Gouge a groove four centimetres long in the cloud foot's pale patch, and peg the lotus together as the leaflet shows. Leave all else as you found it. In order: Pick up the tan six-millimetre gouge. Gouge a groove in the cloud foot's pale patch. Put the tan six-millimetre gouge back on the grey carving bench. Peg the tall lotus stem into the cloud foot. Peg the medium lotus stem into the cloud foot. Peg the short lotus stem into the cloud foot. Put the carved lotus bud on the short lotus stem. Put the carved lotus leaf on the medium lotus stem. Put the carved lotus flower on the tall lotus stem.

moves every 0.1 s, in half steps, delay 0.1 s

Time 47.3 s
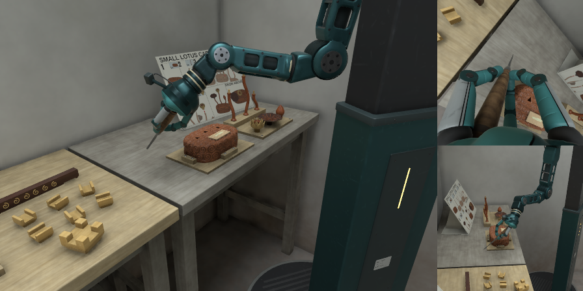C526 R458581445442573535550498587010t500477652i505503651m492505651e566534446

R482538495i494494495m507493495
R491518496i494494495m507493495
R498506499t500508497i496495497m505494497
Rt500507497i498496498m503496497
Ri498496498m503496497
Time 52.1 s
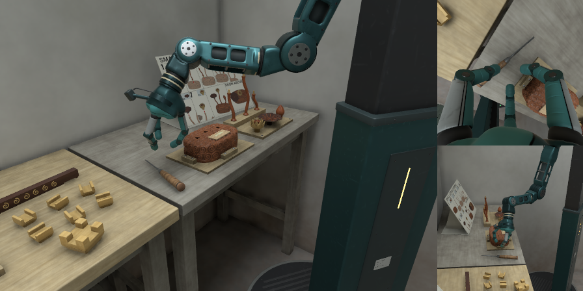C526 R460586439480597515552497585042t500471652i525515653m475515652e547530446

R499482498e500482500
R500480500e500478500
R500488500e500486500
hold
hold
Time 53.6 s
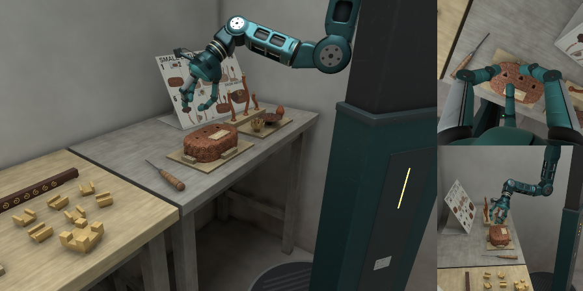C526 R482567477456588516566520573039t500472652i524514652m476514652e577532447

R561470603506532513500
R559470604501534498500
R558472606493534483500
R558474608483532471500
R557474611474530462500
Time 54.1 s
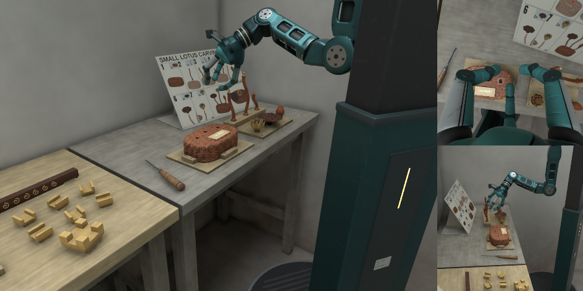C526 R499558505461588528584521551039t500472652i524514652m476514652e574531451

R557476613468530459500
R559480612466528462500
R561486609468524470500
R558494602476518480500
R552502587485512490500
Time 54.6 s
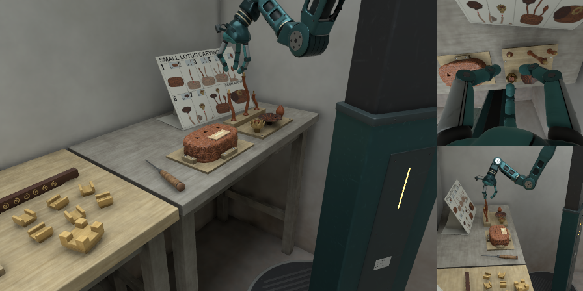C526 R516554535496600505597502525039t500472652i524514652m476514652e561522483

R537510562493508496500
R524512539
R509508518
R502502506
hold
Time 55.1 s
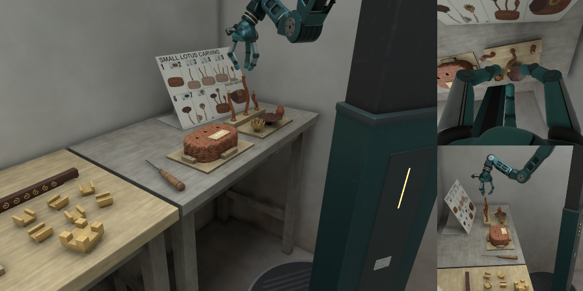C526 R524556547499600500598501520039t500472652i524514652m476514652e562518491

hold
hold
hold
hold
R499520498t500505500i496498500m504498500
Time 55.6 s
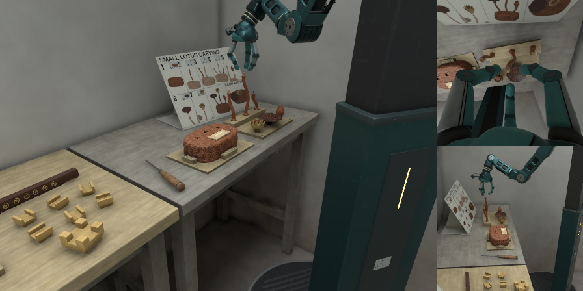C526 R524556547499600500598501520039t500472652i524514652m476514652e562518491

R499540496
R499544496t500505500i496497500m504498500
R500536500t500505500i496497500m504497500
R500520500t500505500i496498500m504498500
Rt500505500i496497500m504498500
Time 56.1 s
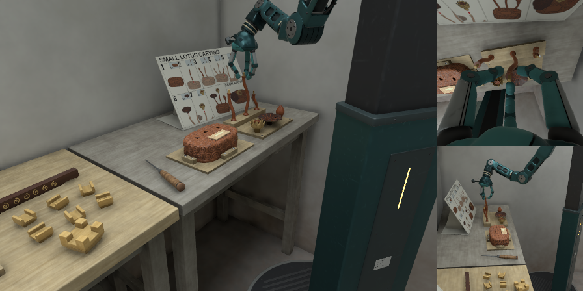C526 R524565546499600500598501520025t500480652i518511653m482511653e563519489

R500500500t500505500i496497500m504497500
Rt500505500i496497500m504497500
Rt500505500i495497500m504497500
Rt500505500i495497500m505497500
Rt500505500i495497500m505497500
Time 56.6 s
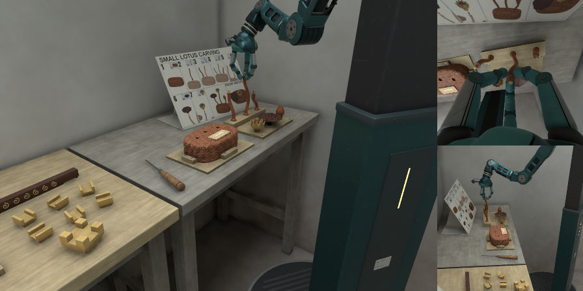C526 R524565546499600500598501520013t500487653i513507653m487508653e563519489

Rt500502499i497498498m503498498
Rt500505497i493496495m507496495
Rt500506496i491495494m509495494
hold
Ri493496496
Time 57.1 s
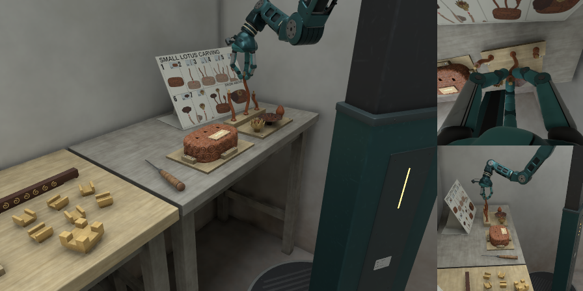C526 R524565546499600500598501520009t500488652i511507652m488507652e563519489

R500498500
R500484500
R500470500
R496460495509498502500
R494456485518492503500
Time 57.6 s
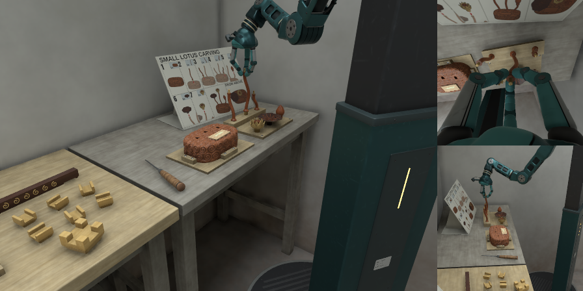C526 R523560546499600503598501521009t500488652i511507652m488507652e563519488

R489462476530482504500
R487470470542470502500
R484476465551460498500
R483478463552454493500
R481482464552448491500
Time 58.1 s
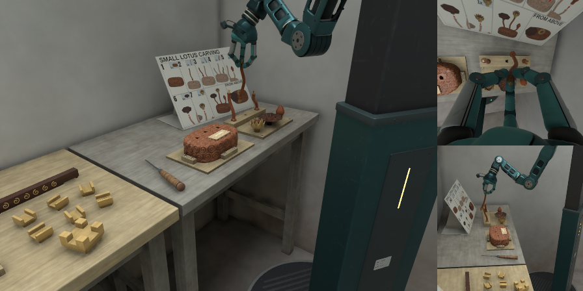C526 R520551539492591540587487547009t500488652i511507652m488507652e565527472

R482484466549446488500
R484486467547446484500
R484490467545444483500
R484490467543442482500
R485490469542442480500
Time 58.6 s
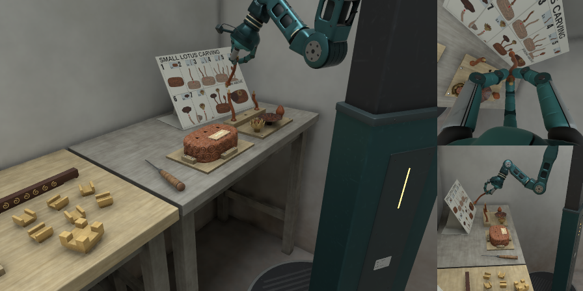C526 R515547530473569568549450571009t500488652i511507652m488507652e571531456

R483492471541442478500
R483494471540442478500
R485494471539442476500
R485494471538442474500
R485494471536442473500
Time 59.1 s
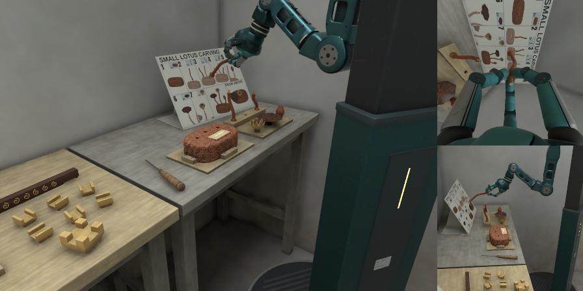C526 R510544522447551568497419558009t500488652i511507652m488507652e576532448

R484494473536442473500
R484494473535442471500
R484494473535440471500
R484496473533440472500
R484496473533442470500
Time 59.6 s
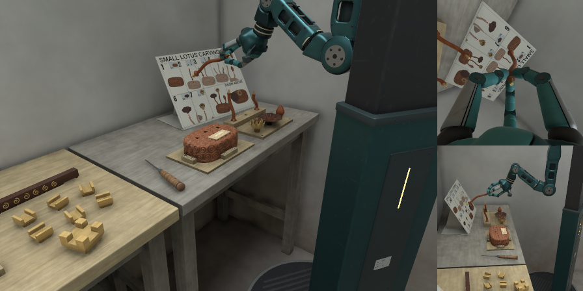C526 R505543514427548548453413514009t500488652i511507652m488507652e578532446

R482496474532442468500
R482496474532440468500
R482496474532440468500
R482496474530442466500
R482496474530440466500
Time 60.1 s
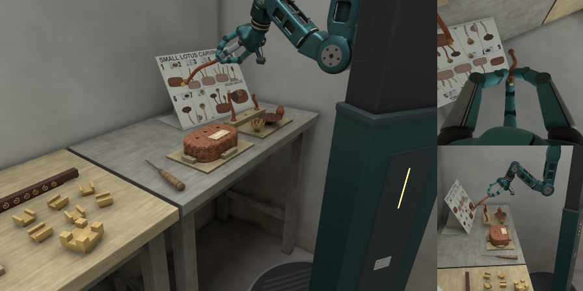C526 R500542506424561522437435458009t500488652i511507652m488507652e574532449

R482498472530440466500
R480500473529442465500
R479500471527442463500
R479502471524442462500
R479504469524442462500
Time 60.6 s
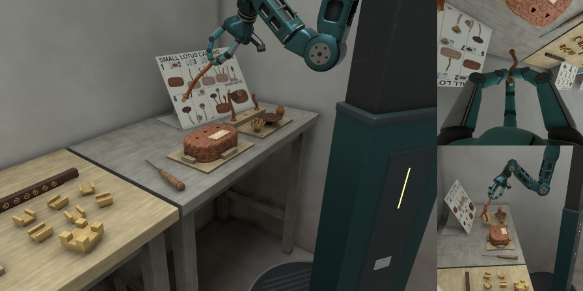C526 R495542498442581502458472414009t500488652i511507652m488507652e566531454

R478504467524440462500
R476506467524442460500
R475508465521444457500
R477512465517446458500
R479514469514454461500
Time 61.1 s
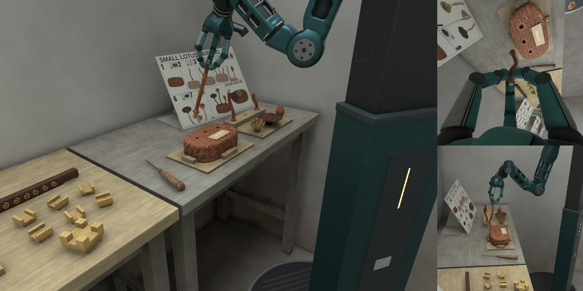C526 R490545489478598498505499400009t500488652i511507652m488507652e554528455

R482518474509464466500
R485518477504476476500
R489518482501486483500
R495512489
hold
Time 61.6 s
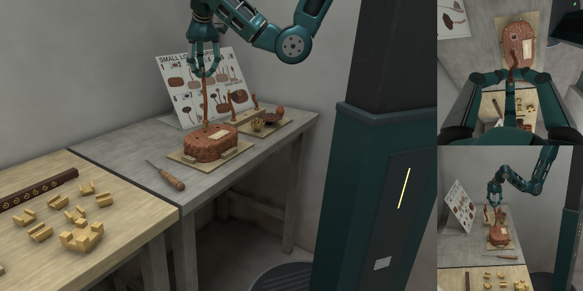C526 R487550483500600500525500403009t500488652i511507652m488507652e547526453

R500500500
Ri493497497
R501500502500500500500
hold
R500500500
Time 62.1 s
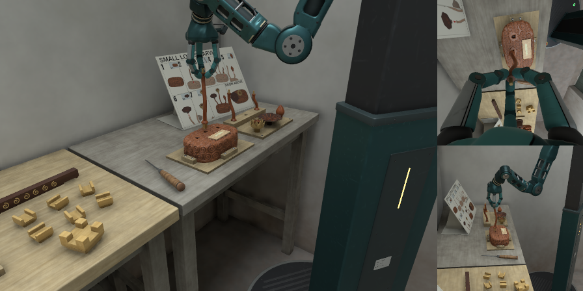C526 R487550483500600500525501403009t500488652i512507652m488507652e547526453

hold
hold
R498506501495500497500
R499510502493500496500
R499508502i493497497
Ri493497497
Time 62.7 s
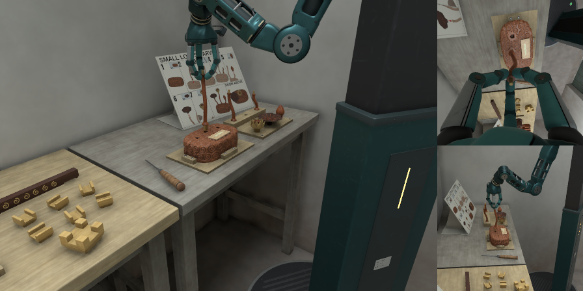C526 R487551484502600497525497403009t500488652i512507652m488507652e546525454

Ri492497497
Ri492497497
Ri492497496
Ri492497496
Ri492497496
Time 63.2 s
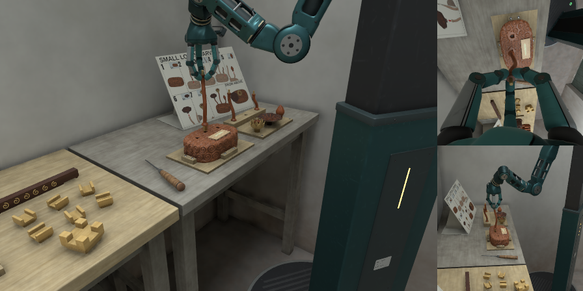C526 R487551483501600497525497403009t500488652i511506652m488507652e546525454

Ri493497496
Ri493498496
R502504499i493497496
R501510498i493497497
R499516498i493497497
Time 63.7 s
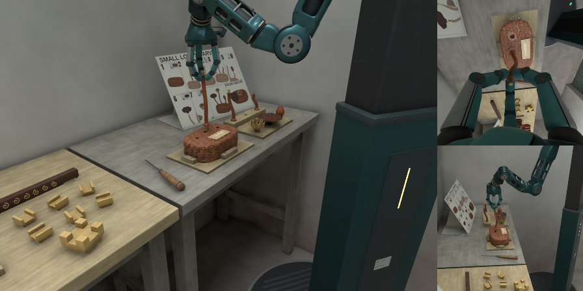C526 R487552483501600497525497403009t500489652i511506652m488507652e547526454

R500518500i493498497
R500520500i493498497
R500520500i493498497
R500520500i493498497
R500520500i493498497
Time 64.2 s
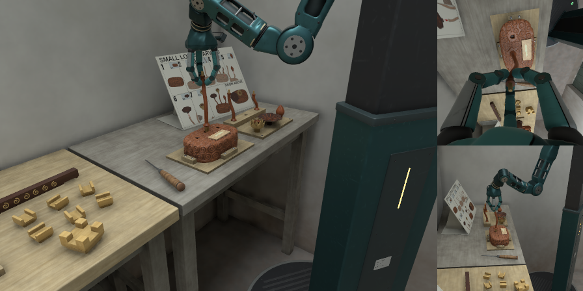C526 R487556483501600497525497403008t500489652i511507652m489507651e548526454

R502514499i493497497m507496497
R502508499i492497497
Ri492497497
Ri492497497
Rt500504498i492497496
Ri492497496
Ri492497496
Ri492497497m507497496
Ri492497497m507497496
R502498499i492497497m507497496
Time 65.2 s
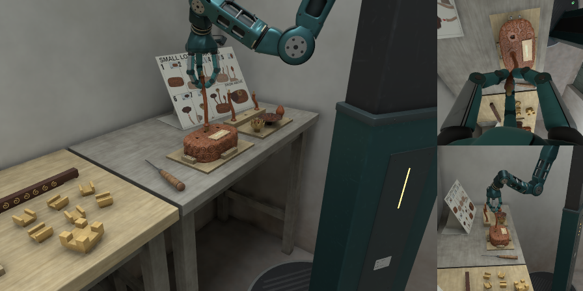C526 R487557483501600497525497403008t500489651i512507652m488507651e549526454

R502492499i492497497m508497497
R500490500i492497496m508497497
R500488500i491497496m508497497
R500492500i491497495m508497496
Ri491497496m508497496
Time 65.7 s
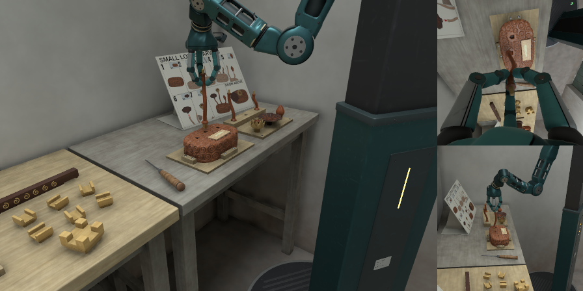C526 R487555483501600497525497403008t500489651i512507652m488507652e548526454

Ri491497496m508497496
Ri491497496m508497496
Ri491497495m508497496
Ri491497495m508497496
Ri491497495m508497496
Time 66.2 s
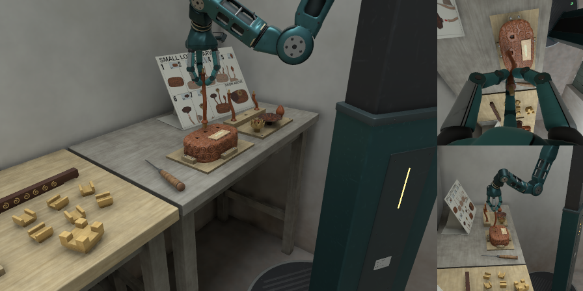C526 R487555483501600497525497403008t500489651i512507652m488507652e548526454

Ri491497496m508497496
Ri491497496m508497496
Ri491497496m508497496
Ri491497495m508497496
R499504498496500499500i491497495m508497496
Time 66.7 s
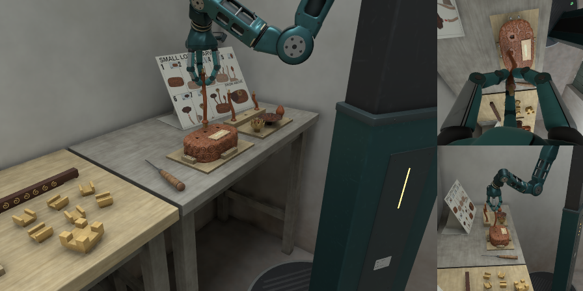C526 R487555483501600497525497403008t500489651i512507652m489507652e548526454

R498506499491500498500i491497495m508497496
R498506501491500498500t500503498i491497496m508497496
R498506501494500500500i491497496m508497496
Ri491497496m508497496
Rt500503499i491497496m508498496
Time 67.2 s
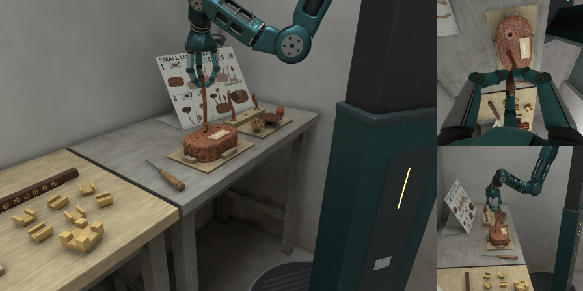C526 R487557483502600491525491404008t500489651i512507652m489507652e547526455

Ri491497496m508498496
Ri491497496m508498496
Ri491497496m508498497
Ri491497496m508498497
Ri491497496m508498497
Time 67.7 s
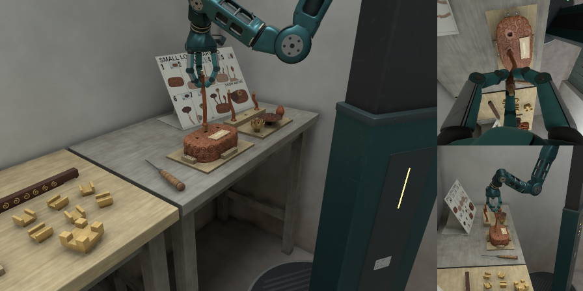C526 R487557483502600491525491404009t500489651i512507652m488507652e547526455

Ri491497496m509498496
Ri491497496m509498496
R500504500i491497496m509498496
R501510502i490497496m509498496
R501516502i490497496m509498496
R500518500i490497495m509498496
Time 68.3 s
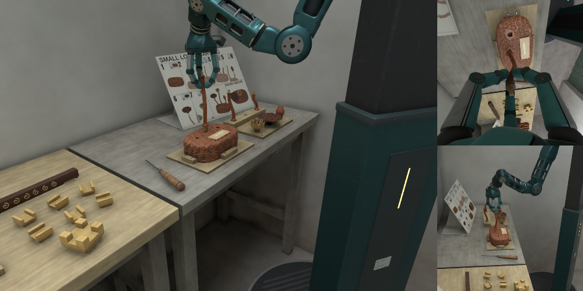C526 R487558483502600491525491404009t500489651i511507652m488507652e548526455

R500518500i491497495m509498496
R500516500i491497495m509498496
R500516500i491497496m509498496
R500514500i491497496m509498496
R500508500i491497496m509498496
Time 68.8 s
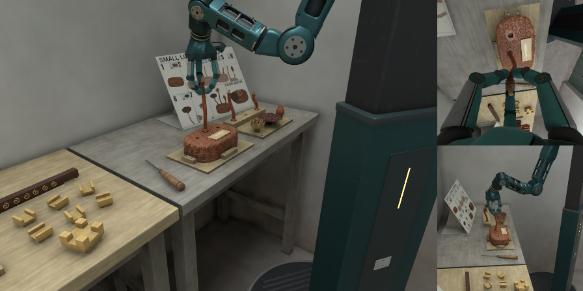C526 R486563483502600491525491404008t500489651i511507652m489507652e549527454

R502508499i491497496m508498497
Ri491497496m508498497
Ri491497496m508498497
Ri491497496m508498497
R500504500i491497496m508498497
Ri491497496m508498497
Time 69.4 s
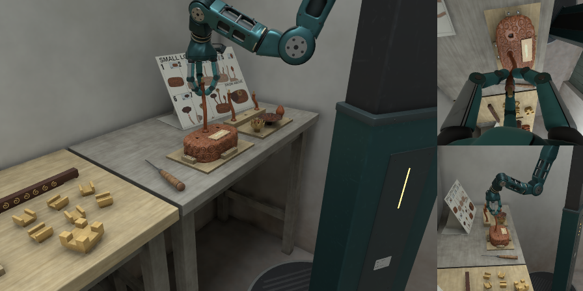C526 R487563483502600491525491404008t500489651i511507652m488507651e550527454

Ri491497496m508498496
Rt500502499i493498497m506499497
R500506500t500501500i498499499m502499499
Rt500499500i501500500m499500500
R500502500t500498500i501501500m499501500
R500498500t500498500i502501500m498501500
R500494500t500497500i502501500m498501500
R500492500t500494500i505503500m495503500
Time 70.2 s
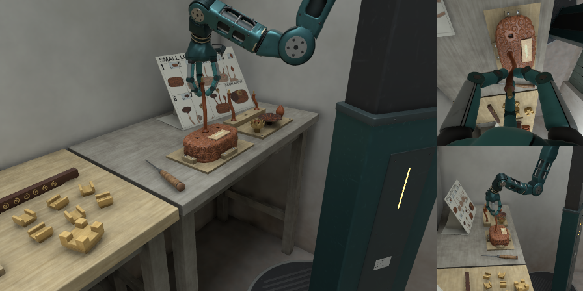C526 R487563483502600491525491404014t500487652i513508652m486508652e550527454

R500488500t500488500i510506500m490506500
R500478500t500488501m491505501
R500450500
R500426500
R500438500t500498500
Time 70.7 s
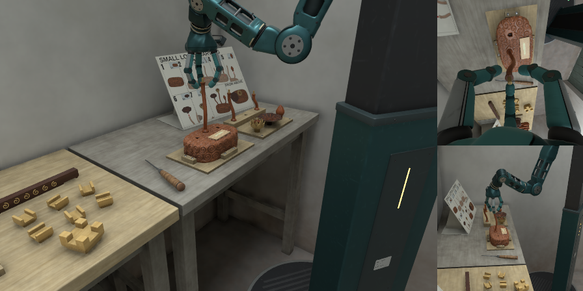C526 R487552483502600492525491404037t500473653i523513652m477513653e546525455

R500466500
R500486500
R500496500
hold
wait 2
R507488517501504502500
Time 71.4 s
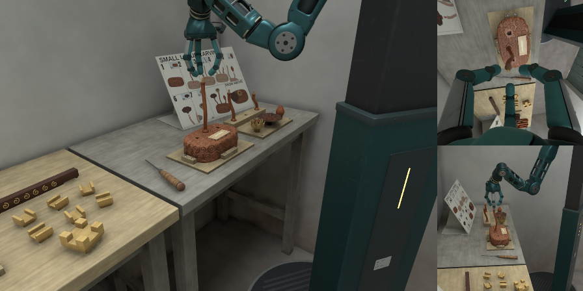C526 R487548483502600491525491404038t500472652i523514652m477514653e543524456

R516478535504510507500
R525486551514520521500
R531500558522528533500
R534512555530534546500
R534520555534538553500
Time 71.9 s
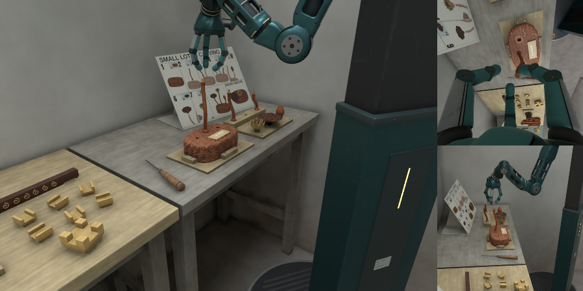C526 R491546495483598504508506401038t500472652i523514652m477514653e557529454

R534528559531544549500
R533536565520550542500
R531544572496552516500
R527546578471552485500
R521542573455546467500
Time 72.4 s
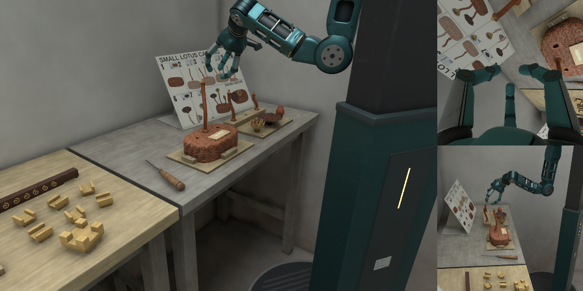C526 R501555513464588531461515409038t500472652i524514652m477514653e565531453

R519540565451540460500
R519540559458534464500
R522538554469528471500
R522534541482518482500
R517526529494510493500
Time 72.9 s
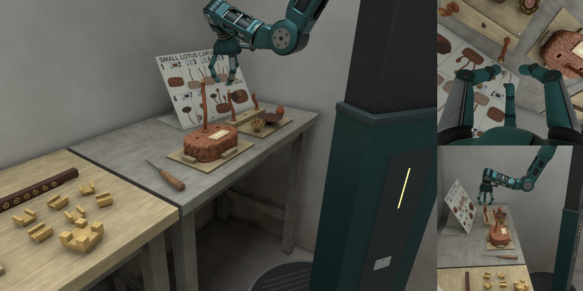C526 R507566530499600502435500424038t500472652i524514652m477514653e545520474

R508516512
hold
R498500501500500500500
R498500501
R500500500
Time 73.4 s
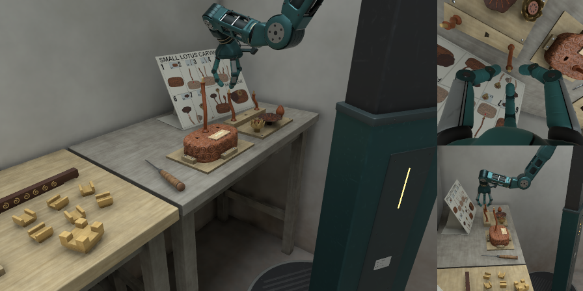C526 R508569532500600500433500426038t500472652i524514652m477514653e545520476

hold
hold
R499520498t500505500i496498500m505497500
R499540498
R500544500t500505500
